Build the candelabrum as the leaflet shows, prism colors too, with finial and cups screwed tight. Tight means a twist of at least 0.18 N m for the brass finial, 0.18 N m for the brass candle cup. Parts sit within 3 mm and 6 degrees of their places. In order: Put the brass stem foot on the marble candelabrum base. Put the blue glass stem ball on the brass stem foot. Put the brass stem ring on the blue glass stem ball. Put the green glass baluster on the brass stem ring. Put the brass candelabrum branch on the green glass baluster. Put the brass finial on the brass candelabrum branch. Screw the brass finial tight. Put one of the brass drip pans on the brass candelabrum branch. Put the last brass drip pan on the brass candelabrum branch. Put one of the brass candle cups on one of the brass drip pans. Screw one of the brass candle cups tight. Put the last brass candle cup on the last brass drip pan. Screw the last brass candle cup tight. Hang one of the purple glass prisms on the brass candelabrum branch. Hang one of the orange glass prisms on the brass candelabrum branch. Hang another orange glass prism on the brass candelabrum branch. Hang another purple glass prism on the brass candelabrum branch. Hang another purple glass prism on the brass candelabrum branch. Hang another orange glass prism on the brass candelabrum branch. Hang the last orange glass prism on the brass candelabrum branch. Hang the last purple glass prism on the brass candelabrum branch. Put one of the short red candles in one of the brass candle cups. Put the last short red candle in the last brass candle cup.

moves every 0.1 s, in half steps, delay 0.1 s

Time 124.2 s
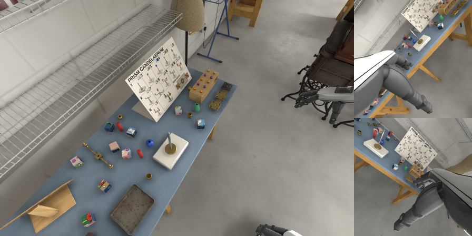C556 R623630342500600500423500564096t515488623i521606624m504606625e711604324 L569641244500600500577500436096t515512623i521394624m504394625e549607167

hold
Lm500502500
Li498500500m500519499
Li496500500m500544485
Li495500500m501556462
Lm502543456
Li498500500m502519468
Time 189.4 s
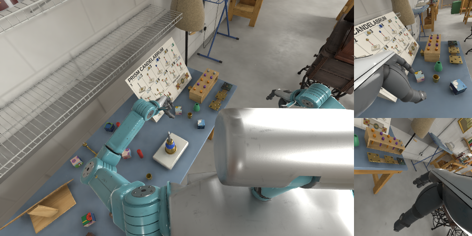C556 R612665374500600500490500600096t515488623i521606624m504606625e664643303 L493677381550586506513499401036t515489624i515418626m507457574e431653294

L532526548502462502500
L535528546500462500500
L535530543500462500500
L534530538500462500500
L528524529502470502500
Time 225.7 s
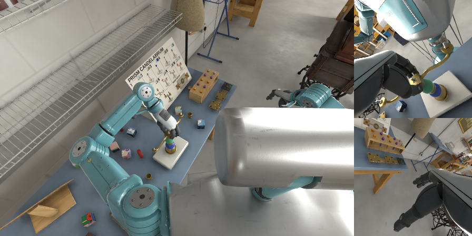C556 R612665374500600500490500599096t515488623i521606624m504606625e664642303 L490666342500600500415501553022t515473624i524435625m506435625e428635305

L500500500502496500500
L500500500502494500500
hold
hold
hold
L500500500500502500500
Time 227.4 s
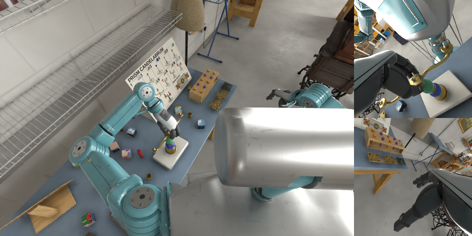C556 R612665374500600500490500599096t515488623i521606624m504606625e664642303 L490666342500600500415500553025t515475624i524434625m506434625e428634305

Lt500502500i500498500m500498500
Lt500505500i500493500m500494500
Lt500508500i500492500m500492500
Lt500505500
hold
Lm501499500
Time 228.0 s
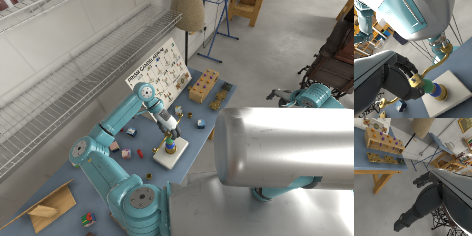C556 R612665374500600500490500599096t515488623i521606624m504606625e664642303 L490666342500600500415500553040t515481624i524426626m506426625e428634305

hold
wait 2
L500494500
L500472500
L499448506
L501434529500492500500
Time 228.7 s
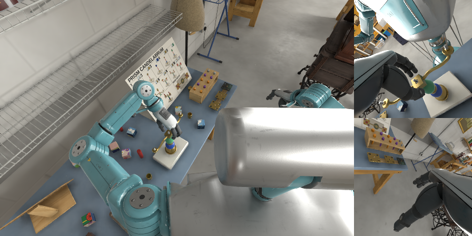C556 R612665374500600500490500599096t515488623i521606624m504606625e664642303 L490663342500600500415500552042t515482624i524425625m507425625e428634306

L503434555500480500500
L503452576498472500500
L503474590500468500500
L503490600502466500500
L505500604502464500500
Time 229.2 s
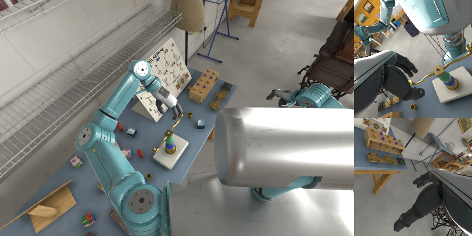C556 R612665374500600500490500600096t515488623i521606624m504606625e664642303 L490650359500600499406500534042t515482624i524425625m507425625e433627314

L504512596502464500500e535484530
L504524584502464500500
L502534561502470500500
L502538539502480500500
L501526518502490500500
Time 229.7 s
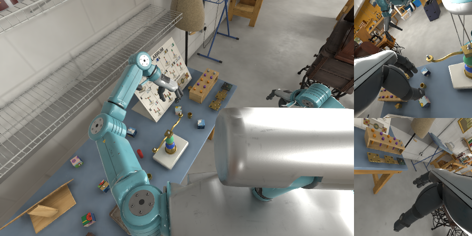C556 R612665374500600500490500599096t515488623i521606624m504606625e664642303 L491655380500600499400500505042t515482624i524425625m507425625e442625322

L499510506502496500500
L500502500
hold
hold
B502498501
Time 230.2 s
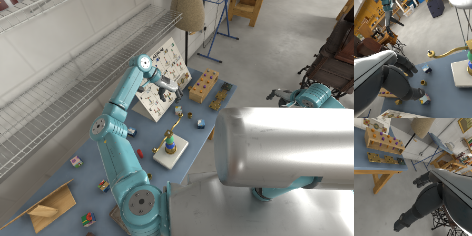C556 R612665374500600500490500599096t515488623i521606624m504606625e664642303 L491658381500600500400500502042t515482624i524425625m507425625e443626322

B509492503
B518484507
B528476511
B536469514
B541463516
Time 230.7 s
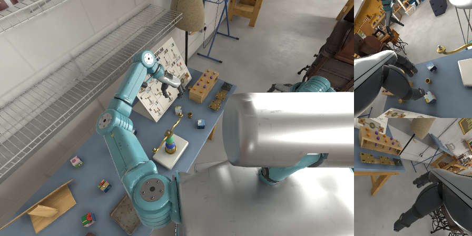C556 R615665386500600500487500599096t515488623i521606624m504606625e668642313 L495657390500600500400500499042t515482624i524425625m507425625e447626327

B545460517
B547459518
B547459518
B545461517
B540465515
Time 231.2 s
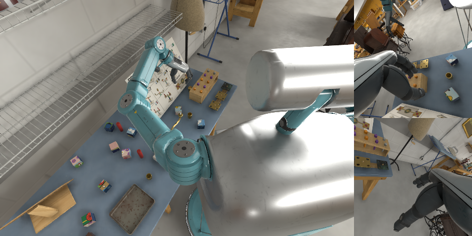C556 R625665418500600500481500598096t515488623i521606624m504606625e682642348 L504658414500600500400500493042t515482624i524425625m507425625e461626348

B534471513
B526477511
B517485507
B507493503
hold
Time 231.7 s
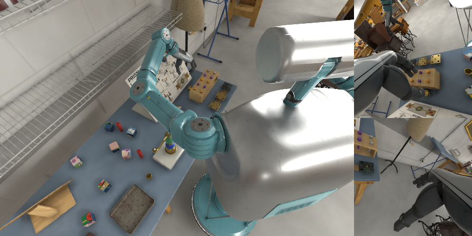C556 R630665438500600500477500597096t515488623i521606624m504606625e691642373 L509658429500600500401500489042t515482624i524425625m507425625e469626362

hold
hold
hold
hold
hold
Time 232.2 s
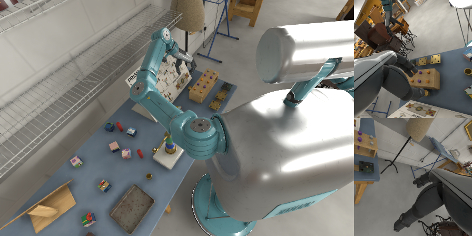C556 R630665437500600500477500597096t515488623i521606624m504606625e691642373 L509658428500600500401500489042t515482624i524425625m507425625e469626362

L501508504500492500500
L504520513500482500500
L505530517500474500500
L507534519500468500500
L507536521500464500500
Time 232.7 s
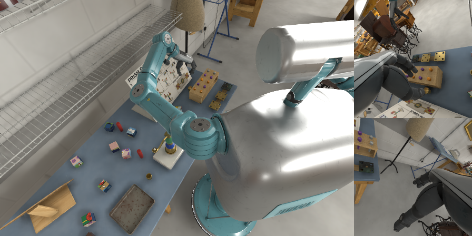C556 R630665437500600500477500597096t515488623i521606624m504606625e691642373 L510662431500600500403500475042t515482624i524425625m507425625e469628362

L506536523500462500500
L506538523502464500500
L508538524502464500500
L508540524500464500500
L508538524500464500500
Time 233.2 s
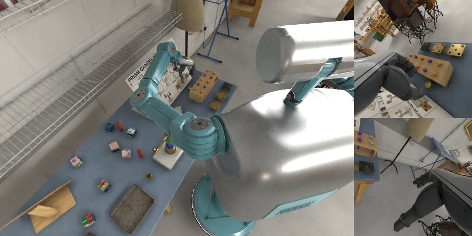C556 R630665437500600500477500597096t515488623i521606624m504606625e691642373 L512672437500600500417500444042t515482624i524425625m507425625e469633360

L506538523502462500500
L507538521502462500500
L507538521500464500500
L508536522500464500500e508510501
L507536519502466500500
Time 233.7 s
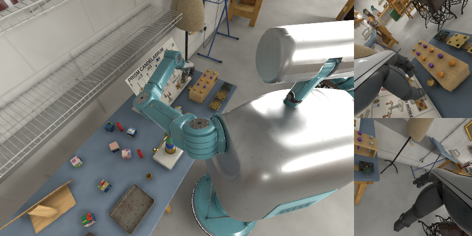C556 R630665437500600500477500597096t515488623i521606624m504606625e691642373 L513682443500600499440499420042t515482624i524425625m507425625e471638359

L506536515502468500500
L504540511500480500500
L503542509
L501528504
hold
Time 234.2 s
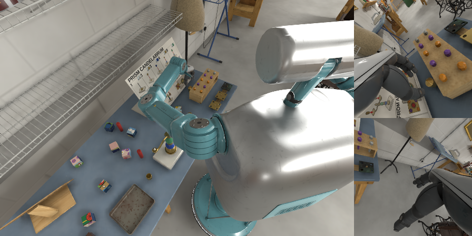C556 R630665437500600500477500597096t515488623i521606624m504606625e691642373 L515692447500600499456500410042t515482624i524425625m507425625e474642360

hold
hold
L506522501
L514542500
L516552501
L512552500
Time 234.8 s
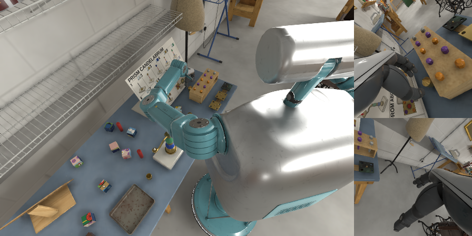C556 R630665437500600500477500597096t515488623i521606624m504606625e691642373 L516697447500600500456500410042t515482624i524425625m507425625e476644360

L506548499
L504540499
L500522500
L500508502
hold
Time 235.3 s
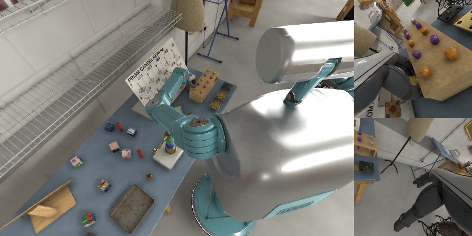C556 R630665437500600500477500597096t515488623i521606624m504606625e691642373 L518708447500600500456500410042t515482624i524425625m507425625e480649360

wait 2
Lt500495500i500505500m500505500
hold
Lt500495500i500506500m500505500
Lt500496500i500506500m500505500
Lt500496500i500506500m500505500
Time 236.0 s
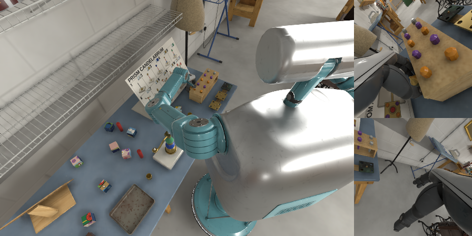C556 R630665437500600500477500597096t515488623i521606624m504606625e691642373 L518708447500600500456500410032t515477624i524430626m507430625e480649360

Li500506500m500505500
Lt500496500i500506500m500505500
Lt500496500i499500500m500505500
Lt500499500i499502500m500501500
Lt500494498i499505498m500503498
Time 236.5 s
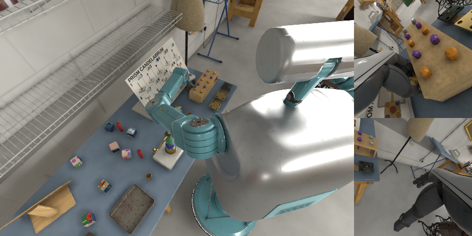C556 R630665437500600500477500597096t515488623i521606624m504606625e691642373 L518708447500600500456500410023t515474625i524436626m507436626e480649360

Lt501488497i499508498m499505497
Lt501489497i499507498
Lt501488497
Li499507498
L500486502
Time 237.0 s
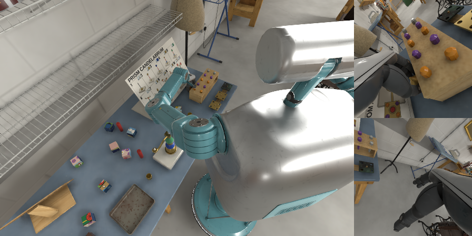C556 R630665437500600500477500597096t515488623i521606624m504606625e691642373 L518708447500600500456500410021t515473624i524437626m506437625e480649360

L499460504500498500500m500505499
L499434518500494500500t502488497
L498416538500486500500i499508498
L501406533500478500500t502486497m500506498e500454526
L508398503500472500500t502485496i498509497
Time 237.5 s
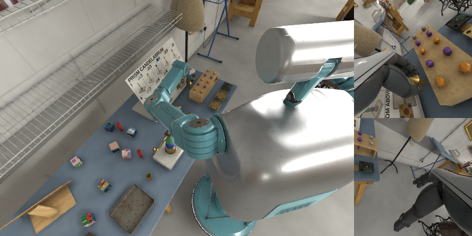C556 R629665437500600500477500597096t515488623i521606624m504606625e691642373 L517696451500600500460500408020t515473624i524437626m506437625e479644363

L511396471500470500500
L516396454500472500500
L519408438500474500500
L523420425500476500500
L525436411498474500500
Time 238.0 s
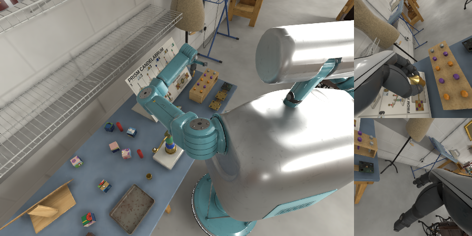C556 R630665437500600500477500597096t515488623i521606624m504606625e691642373 L521670444500600500484500401020t515472624i524437626m506437625e473635362

L527450401498472500500e484488489
L528466397498472500500e489492492
L528478395498472502500
L524490405498476502500
L521496426498482500500e505500505
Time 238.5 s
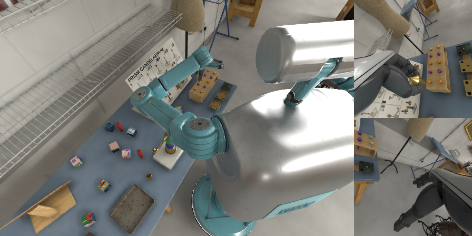C556 R630665437500600500477500597096t515488623i521606624m504606625e691642373 L528658419500600501509501400020t515472624i524437625m506437625e469634360

L512500453498490500500e501492504
L506500479
hold
hold
hold
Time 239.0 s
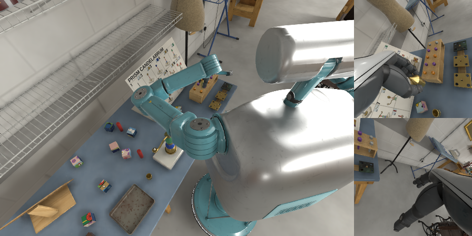C556 R630665437500600500477500597096t515488623i521606624m504606625e691642373 L531657408500600501518501402020t515472624i524437625m506437625e469633360

hold
hold
R500494500 L500494500
R500484500e498488498 L500482498e509498497
R500472498e497476495 L500470498e514492492
R500460498e495466493 L500462498e514480488
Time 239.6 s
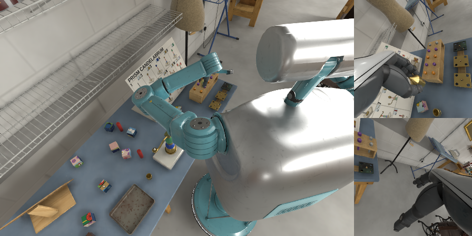C556 R630663437500600500477500597096t515488623i521606624m504606625e691641373 L531655408500600500518500402020t515472624i524437625m506437625e470633360

R500454498e495460495 L500456498e512470490
R500446500e494458499 L500446500e514464492
R500448500e494458499 L500446500e513464494
R500456500e494460497 L500454500e510464491
R500460500e497460495 L500458500e508464491
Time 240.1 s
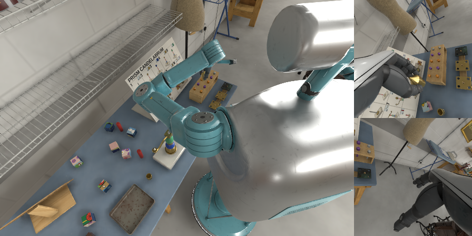C556 R630650437500600500477500597096t515488623i521606624m504606625e689631372 L531642407500600500518500402020t515472624i524437625m506437625e473625358

R500458500502500500500e497460495 L500456500e510464491
R500460500e497462495 L500458500e508464491
R500460500500500500500e494462497 L500458500e507464493
R500460500e494462497 L500460500e507464493
R500460500e497460495 L500462500e508464491
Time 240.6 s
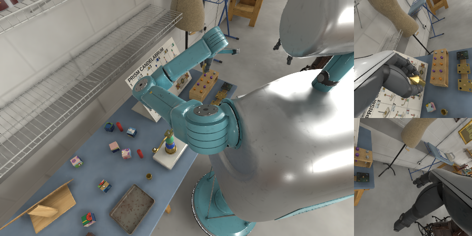C556 R630639437500600501477499597096t515488623i521606624m504606625e688621371 L531631407500600500518500402020t515472624i524437625m506437625e475616355

R500460500e497460495 L500458500e507462493
R500456500e496460497 L500456500e509462495
R500460500e496460497 L500460500e507464495
R500460500e496462497 L500460500e507466495
R500464500e496464497 L500460500e507466495
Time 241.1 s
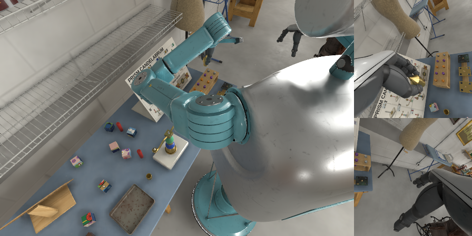C556 R630628437500600500477500597096t515488623i521606624m504606625e687610371 L531621408500600500518500402020t515472624i524437625m506437625e477607353

R500464500e496464497 L500462500e507468495
R500464500e496464497 L500464500e507468495
R500462500e496464497 L500462500e509468495
R500462500e496462497 L500460500e509468495
R500462500e496462497 L500462500e511468496
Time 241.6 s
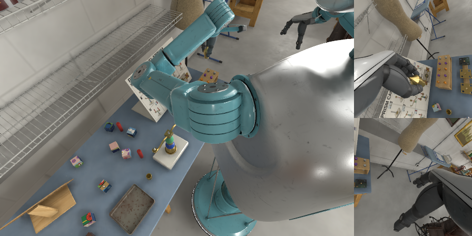C556 R630618437500600500477500597096t515488623i521606624m504606625e686601370 L531611408500600500518500402020t515472624i524437625m506437625e479598352

R500464500e496464497 L500464500e511470494
R500472500e497466495 L500470502e510474491
R500482500e497476495 L500480500e510486491
L500492500e509500495
hold
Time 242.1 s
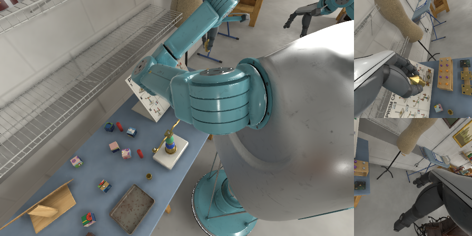C556 R630611437500600500477500597096t515488623i521606624m504606625e686592369 L531603408500600500518500402020t515472624i524437625m506437625e481592350

hold
hold
hold
R500498500
B500500502
B500500510
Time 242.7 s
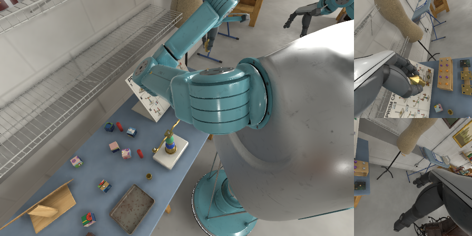C556 R629611437500600501477499597096t515488623i521606624m504606625e685592369 L531603408500600500518500402020t515472624i524437625m506437625e482592350

B500500522
B500500533
B500500543
B500500552
B500500560
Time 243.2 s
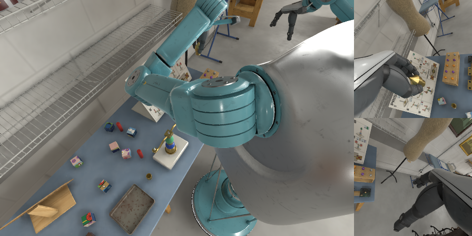C556 R614611442500600500466500594096t515488623i521606624m504606625e679592379 L519603401500600500529500404020t515472624i524437625m506437625e477592340

B500500567
B500500572
Lt501485496 B500500575
B500500576
B500500577
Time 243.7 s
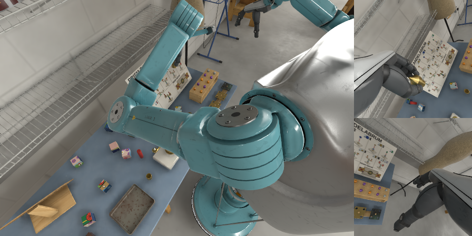C556 R575611446500600500442500581096t515488623i521606624m504606625e656592401 L495603382500600500553500415020t514472624i524437625m506437625e471592313

R500500500500500500500 B500500575
B500500572
B501499567
B501499560
L502498502498498500500 B500500552
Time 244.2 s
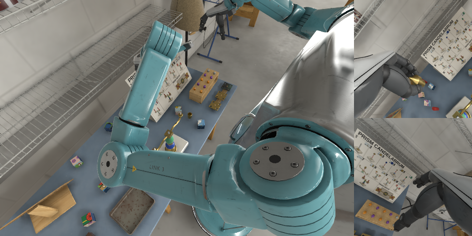C556 R536611439500600500422500563096t515488623i521606624m504606625e625592419 L476603355500600500574500433020t514472624i524437625m506437625e473592282

B500500544
R502498498 L500498498 B500500534
B500500523
B500500511
hold
